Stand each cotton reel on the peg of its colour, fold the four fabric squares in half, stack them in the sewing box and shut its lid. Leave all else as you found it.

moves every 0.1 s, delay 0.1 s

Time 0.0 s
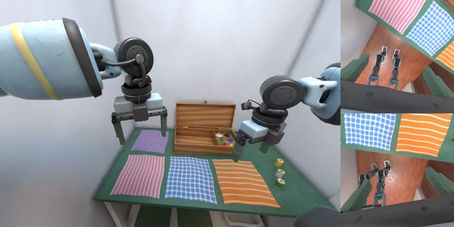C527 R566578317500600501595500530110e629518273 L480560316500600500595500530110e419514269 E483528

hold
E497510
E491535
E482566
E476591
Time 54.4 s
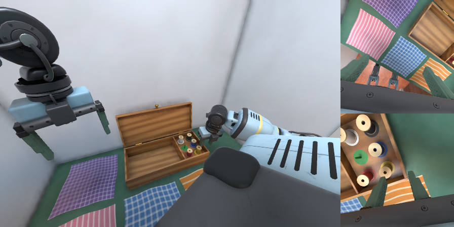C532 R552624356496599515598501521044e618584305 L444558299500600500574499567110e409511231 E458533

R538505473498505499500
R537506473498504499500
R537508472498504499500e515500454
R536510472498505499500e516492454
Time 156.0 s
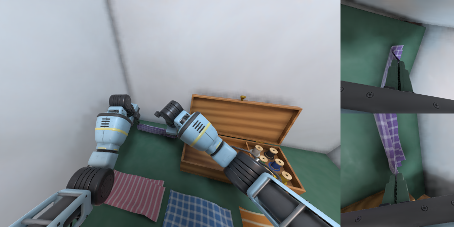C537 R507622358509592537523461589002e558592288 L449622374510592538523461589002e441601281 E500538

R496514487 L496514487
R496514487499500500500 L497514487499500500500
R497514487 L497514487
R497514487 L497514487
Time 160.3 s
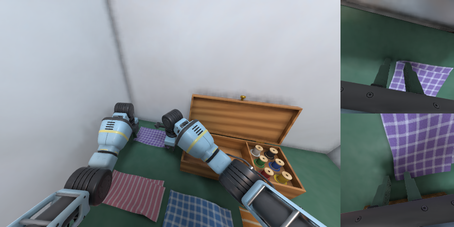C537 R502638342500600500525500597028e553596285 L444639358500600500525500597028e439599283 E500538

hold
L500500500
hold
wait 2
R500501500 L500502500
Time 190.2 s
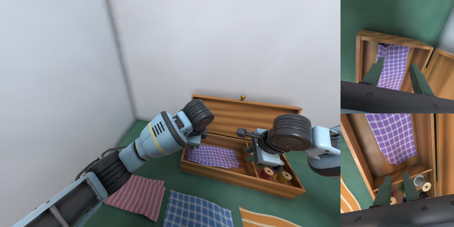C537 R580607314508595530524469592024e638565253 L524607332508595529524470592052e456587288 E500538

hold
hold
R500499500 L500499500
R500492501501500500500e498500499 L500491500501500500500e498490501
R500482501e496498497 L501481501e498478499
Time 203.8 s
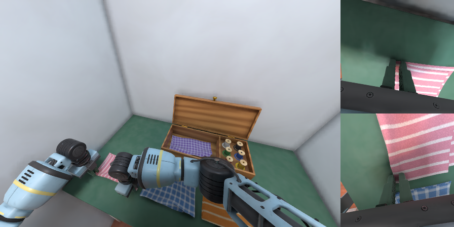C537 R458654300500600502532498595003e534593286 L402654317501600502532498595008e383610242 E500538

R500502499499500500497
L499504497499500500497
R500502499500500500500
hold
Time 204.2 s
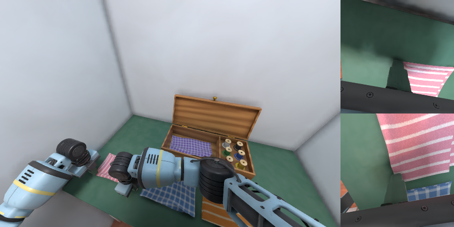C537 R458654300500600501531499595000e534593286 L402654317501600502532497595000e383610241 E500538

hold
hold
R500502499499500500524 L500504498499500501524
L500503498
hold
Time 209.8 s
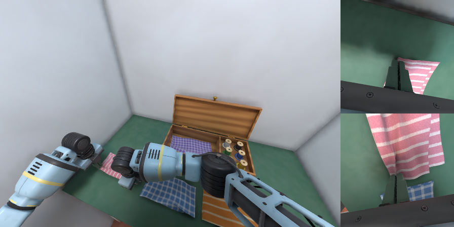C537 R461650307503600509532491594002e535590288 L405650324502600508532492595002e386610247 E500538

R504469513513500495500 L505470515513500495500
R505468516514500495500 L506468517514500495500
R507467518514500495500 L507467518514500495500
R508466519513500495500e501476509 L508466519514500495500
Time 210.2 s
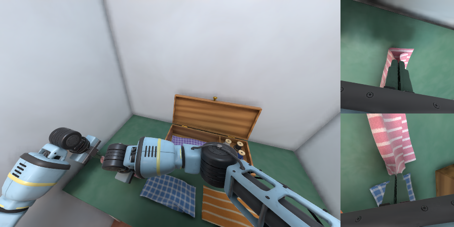C537 R463636313510595529530470590002e535582292 L408636332509595528530470590002e385610246 E500538

R509465519513500496500 L508465519513500496500
R509465519512500496500 L509465519511500496500
R511466518510500496500 L512466518510500496500e502495513
R512467517508500497500 L513467517509500497500
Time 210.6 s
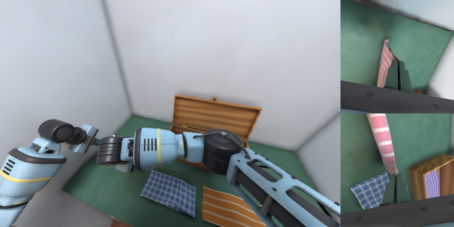C537 R467620322516587546528451583002e535572296 L412620340515588545528452583002e385609249 E500538

R511474513506500498500 L510474512506500498500
R508484508504500498500 L507484508504500499500
R504493504502500499500 L504493504
hold
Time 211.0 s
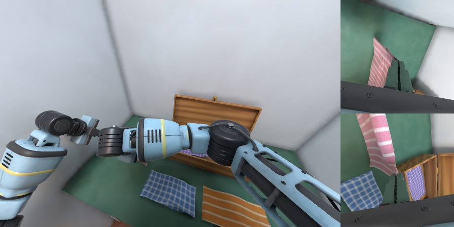C537 R471610327518583553526444579002e538565299 L416610345517583553527444579002e387607255 E500538

R500500500
hold
hold
hold
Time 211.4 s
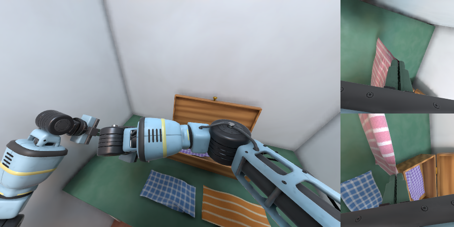C537 R471610327518583553526444578002e539565299 L416610345517583553527444579002e387607255 E500538

hold
hold
hold
hold
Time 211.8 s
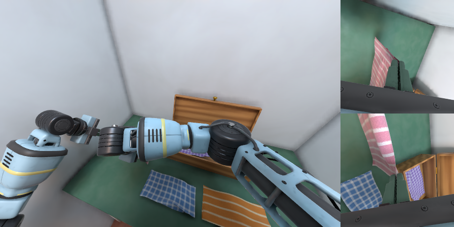C537 R471610327518583553526444578002e539565299 L416610345517583553527445579002e387607255 E500538

hold
hold
hold
hold
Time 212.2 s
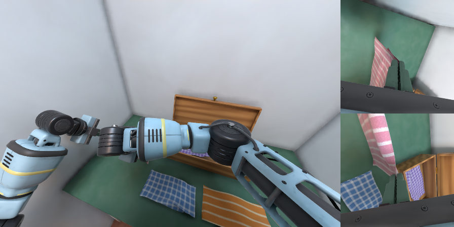C537 R471610327518583553526444578002e539565299 L416610345517583553527445579002e387607255 E500538

hold
hold
hold
hold
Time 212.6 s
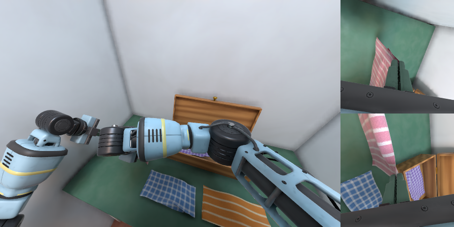C537 R471610327518583553526444579002e539565299 L416610345517583553527445579002e387607255 E500538

hold
hold
hold
hold
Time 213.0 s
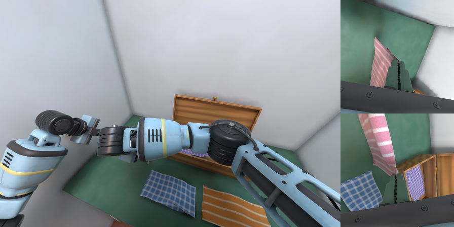C537 R471610327518583553526444579002e539565299 L416610345517583553527445579002e387607255 E500538

hold
hold
hold
R507493502e506488504 L507493501
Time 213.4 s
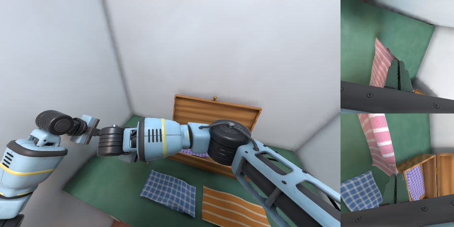C537 R471610327518583553526444579002e539565299 L416610345517583553527445579002e387607255 E500538

R515486504501500500500e514477508 L515486503501500499500
R522480505501500500500e521470509 L523480505
R527478506e525470508 L528478506501500499500
R530477506501500499500e528469506 L530476507502500499500
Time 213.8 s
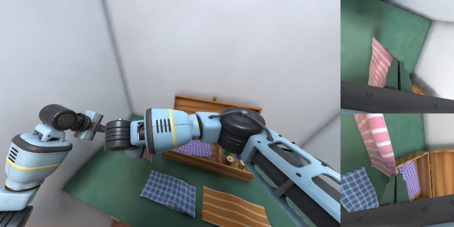C537 R479603328518582554526443578002e544557301 L423604346518583554526443578002e389606259 E500538

R531480506e530474504 L531480507
R533484507501500500500e532483503 L533484507501500500500
R535488508 L535488507
R536492507 L536491507
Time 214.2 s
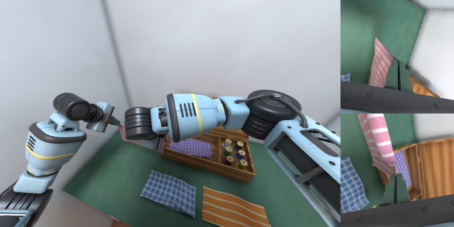C537 R493595331518581556526442577002e558546303 L438596350519581555526442577002e397603270 E500538

R536493506499500500500 L537493506499500500500
R536496505498500500500 L537495505
R537497506498500500500 L537496505499500500500
R537497506498501500500 L537497505499500501500
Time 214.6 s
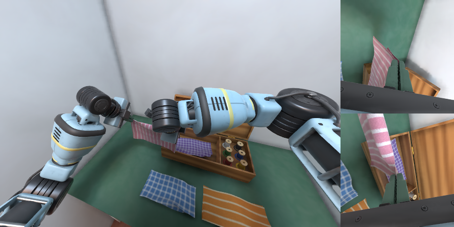C537 R511592334518582554526443578002e579544302 L456593353518582554526443578002e411601281 E500538

R537497506498501500500e536496491 L537497506498500501500
R537498507498500501500e535496489 L537497507
R537498508498500501500 L537498507499500500500
R536499509498500501500 L537499508498500501500
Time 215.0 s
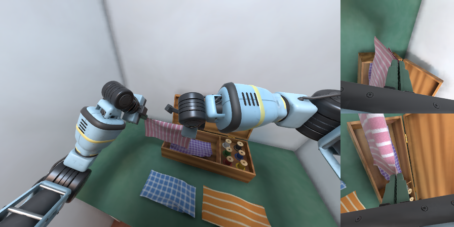C537 R526591337517584551527446580002e591543299 L471592355518584552526446580002e420598286 E500538

R535500510498500500500 L536499510498500501500e526486512
R535501511497500501500 L535501511497500501500
R536502511496500501500 L534501511497500501500
R535503512496500501500 L535502512497500501500
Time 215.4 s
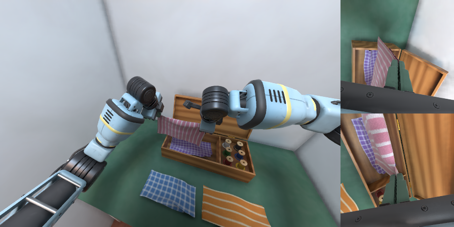C537 R544592343516587547527450582002e608545291 L488592361516587547527450583002e436591292 E500538

R534503515497500501500 L534502514497500501500
R532504518496500501500 L532503517496500501500
R529506520496500502500 L529506520496500501500
R524513521495500502500 L524513522495500502500
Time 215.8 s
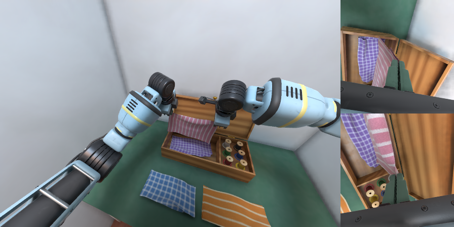C537 R558593350514590542528456585002e615547286 L503594369514590541528456586002e450582296 E500538

R518521521495500502500 L518521521495500502500
R511529516495500501500 L511529516495500501500
R506533510496500501500 L505533511496500501500
R502527505497500501500 L502527506497500501500
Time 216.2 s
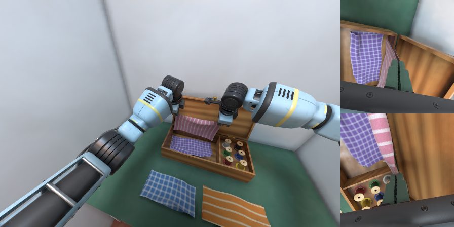C537 R563603357512593535529463588002e614551286 L508604375512593534529463589002e458575296 E500538

R500518502 L501518502
R500508500 L500508500
hold
hold
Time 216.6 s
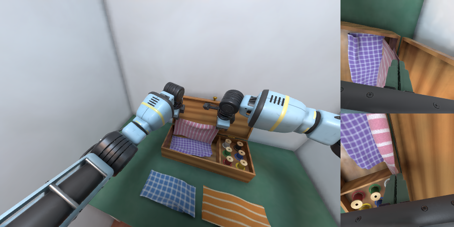C537 R563610358511594533529465589002e613555287 L509611376511594533529465589002e461575296 E500538

R500499500499500500500
R500500500
hold
hold
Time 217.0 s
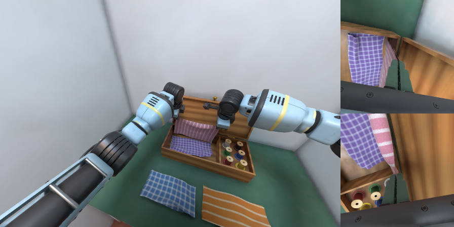C537 R564610358511594532529466589002e613555287 L509611376511594533529465589002e461575296 E500538

hold
hold
hold
hold
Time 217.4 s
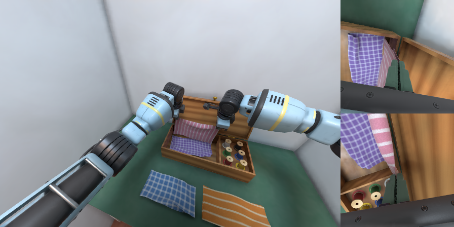C537 R563610358511594532529466589002e613555287 L509611376511594533529465589002e461575296 E500538

hold
hold
hold
R499503500 L500503501499500501500
R499507499 L501507503499501501500
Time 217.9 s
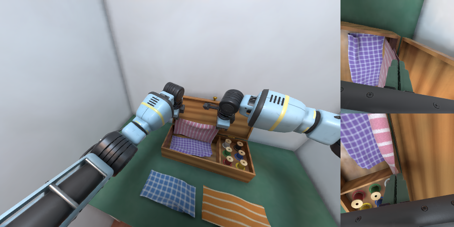C537 R563610358511594533529466589002e613555287 L509611376511594533529465589002e461575296 E500538

R498511497 L501510503
R498513495500501501500 L501511503
R497512492 L501512503
R497510490 L501512502
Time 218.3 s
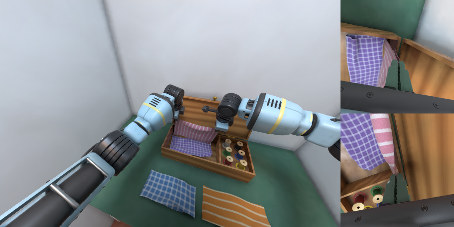C537 R563615356511594532530466589002e614557287 L509615378511594532530466589002e463574295 E500538

R497510490 L500512498
R497511490 L498511493
R497511491 L496509491
R497511493 L497508491
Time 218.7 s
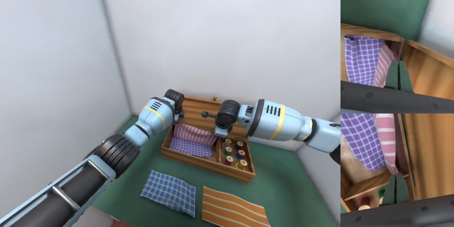C537 R561620352511594532530466589002e615560286 L508620376511594532530466589002e461580294 E500538

R499512498 L498510495e494507499
R501513504 L500512500e499501500
R502512508 L501512504e504497500
R503512508 L502513505e507497500
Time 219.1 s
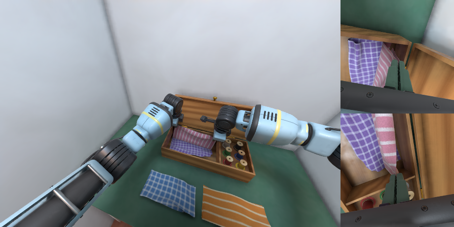C537 R561625352511594532530466589002e614562286 L508625375511594532530466589002e460582294 E500538

R502512505 L501511502e504500499
R501513501 L500511498e500505498
R500510500 L499508497e498506498
R500507499 L499506497e497506499
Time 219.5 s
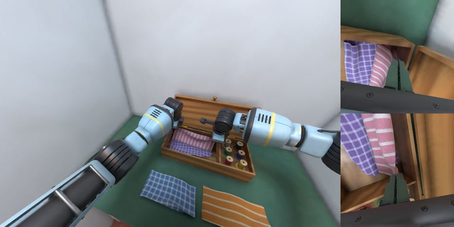C537 R562630354511594532530466589002e613564286 L508630376511594532530466589002e461582293 E500538

R499503499 L499503498
hold
hold
hold
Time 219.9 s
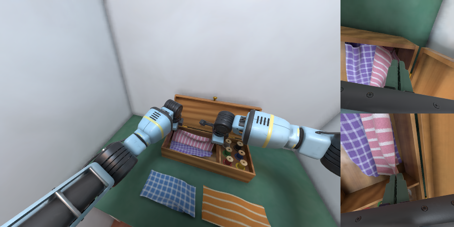C537 R562632354511594532530466589002e613565286 L508631375511594532530466589002e460584293 E500538

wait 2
R500497500500499500500 L500499501
R501494501 L501498501
R502493504 L501498501
R503494506 L501499502
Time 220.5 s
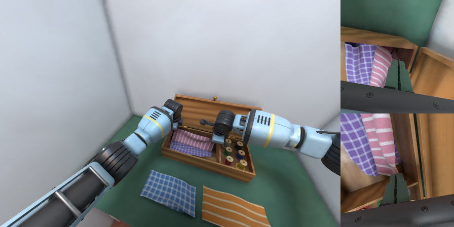C537 R562630354510594533530466589002e613564286 L508631375511594532530466589002e460583293 E500538

R503496509
R503499511 L500501501
R502504508 L500503499
R501508503e497500502 L499502498
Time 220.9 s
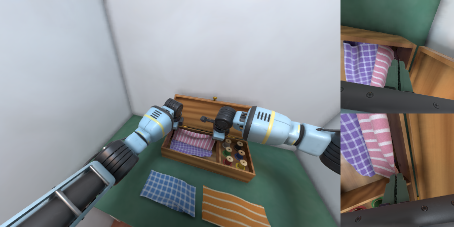C537 R563629358510594532530466589002e612564287 L508631375511594532530466589002e461582293 E500538

R501508500500500499500 L499502498
R500505499
L500501499
hold
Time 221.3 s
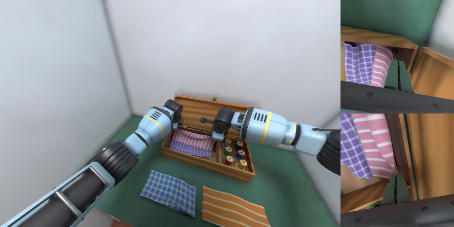C537 R563632358511594532529466589002e611564288 L508632375511594532530466589002e461583293 E500538

hold
hold
hold
R499504496499500501500 L499504497
R497508492498500501500 L497508493498500501500
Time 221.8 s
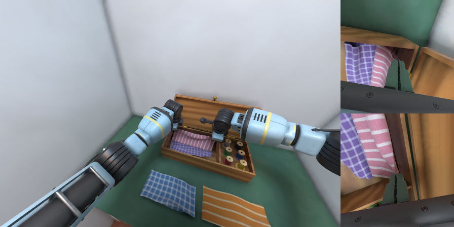C537 R563633358511594532530466589002e611565288 L508632374511594532530466589002e460584292 E500538

R496512489497500501500 L495511489497500501500
R495513487496500502500 L495513487496500501500
R495514485495500502500 L495515486495500502500
R495513484494500502500 L495513485494500502500
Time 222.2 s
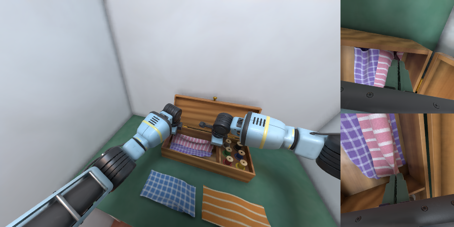C537 R561638353509596528530471591002e611567287 L506637370509596527530471591002e458588291 E500538

R495513483493500502500 L495513484494500502500
R495512484493500502500 L495514484493500502500
R494512484493500503500 L495513485493500503500
R495511485494500503500 L495512485494500503500
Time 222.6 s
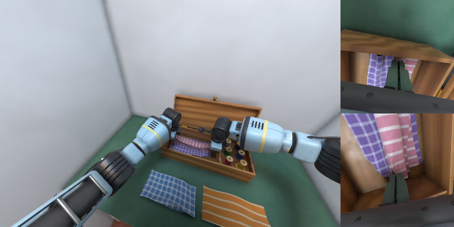C537 R559644345505598517531483593002e611570286 L504644362505598517531482593002e457592289 E500538

R496508488495500502500 L496509487495500502500
R497505492496500501500 L497506492497500501500
R499503496 L498503497498500500500
L499501499
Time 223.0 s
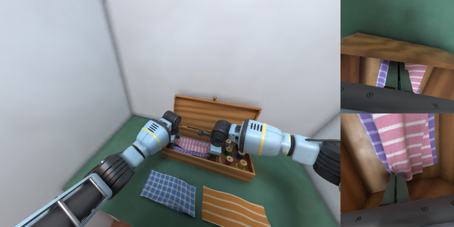C537 R557647341503599511531488594002e611571286 L502647358504599512532488594002e457594288 E500538

hold
R500500500
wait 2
R499497499 L500498499
R499493497499500500500 L499495498499500501500
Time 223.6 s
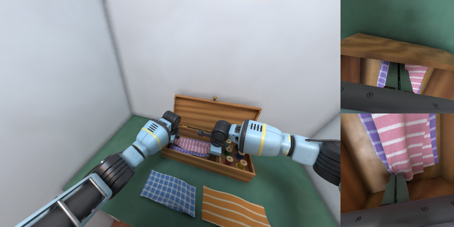C537 R557646341503599511531488594002e611571286 L502646358504599511532488594002e457594288 E500538

R498490494498500500500 L498493495498500501500
R497491491498500501500 L498493493497500501500
R496494489497500501500e503494500 L497496491496499501500
R495496487497500501500 L496498490496499501500
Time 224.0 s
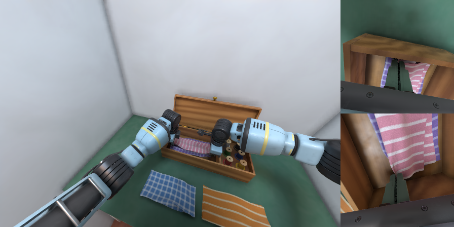C537 R556642337503600508531492595002e613569285 L501643355502600508531492595002e456594288 E500538

R495500487496500501500 L496502491496500502500
R496503489496500501500 L498504493496501502500
R497505492496500501500 L500504495
R499505496 L500504498499500500500
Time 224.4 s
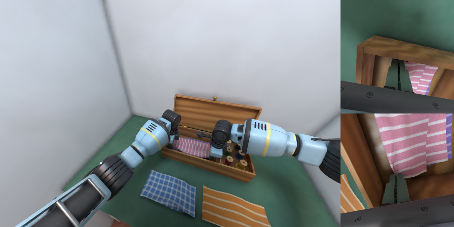C537 R554643332501600503531497595002e613569285 L500645352500600503532497595002e456595288 E500538

R500503499499500501500 L499503499
R500501500
hold
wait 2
R500503500500500500516 L500502500500500500516
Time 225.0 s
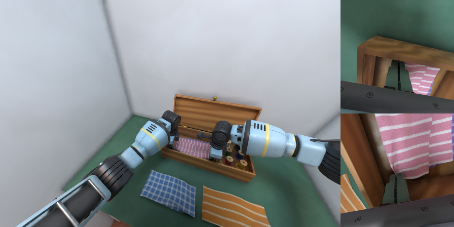C537 R554644332500600502531498595002e613570285 L500645351500600502532498595002e456595288 E500538

R500505501 L500503500
hold
hold
hold
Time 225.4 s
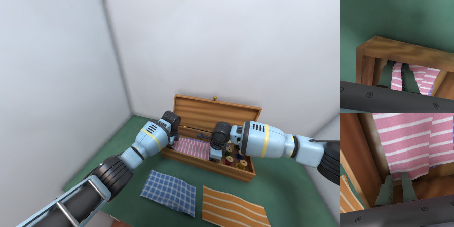C537 R554645332500600502531498595018e613571285 L500646351500600502532498595018e456595287 E500538

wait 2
R501494501501500499500 L500494501
R501488504502500499500 L501488503501500500500
R502487511503500499500 L505486509502500499500
R504490517503500499500 L508489513503500499500
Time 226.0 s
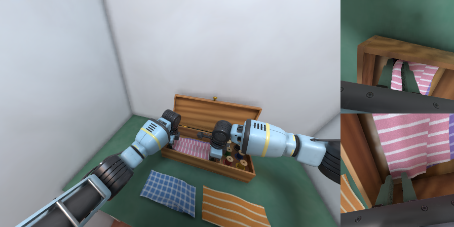C537 R555643333501600503531496595018e613569285 L500643352501600503532497595018e456595288 E500538

R503494517502500499500 L508493513502500499500
R502498512 L506498510501500499500
L502499506
hold
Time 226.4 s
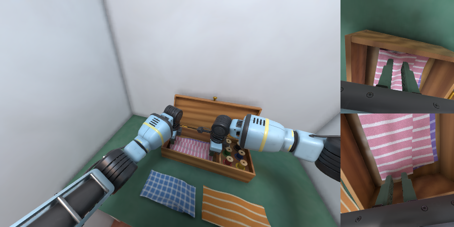C537 R556640340502600506531493595018e611568287 L503640358502600506531494595018e460588290 E500538

hold
hold
R500500501 L500501500
R499500502 L499501500 B500500499
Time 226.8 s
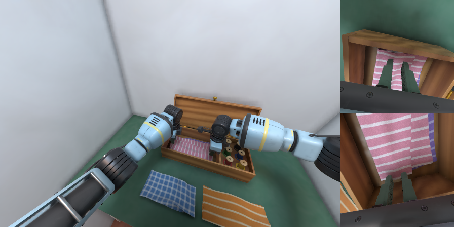C537 R556640340502600506531493595018e611568287 L503640358502600506531494595018e460588290 E500538

R498500502 L498500501500499500500 B500501496
R497500503501499500500 L496500501500498500500 B499503494
R495500504501498500500 L494500501500498500500 B499504492
R493500505500497500500 L492500501500498500500 B499504489
